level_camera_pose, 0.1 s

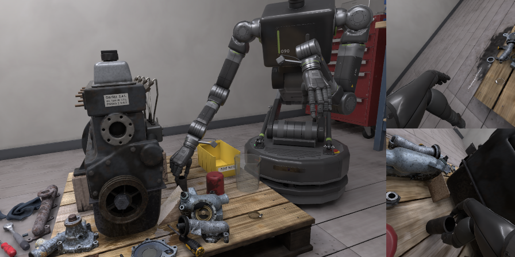R -78 481 1028, -17 98 12, -58 0 -82, 26, tips 15 17 125, 15 74 126, 6 44 74, -10 40 66, -21 39 59. L 397 182 891, 0 100 6, 9 -6 99, 96, tips 15 12 123, 21 -106 124, 4 -106 125, -13 -107 122, -28 -104 102. Camera 703, -1 25 97, 100 5 0
R481620507483598512442500418026t500500500i500500500m500500500r500500500l500500500 L599546473500600506509494599096t500500500i500500500m500500500r500500500l500500500

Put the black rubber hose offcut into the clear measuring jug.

R480619507483598512442500418010t501515497i502486497m500500498r500500497l501500497
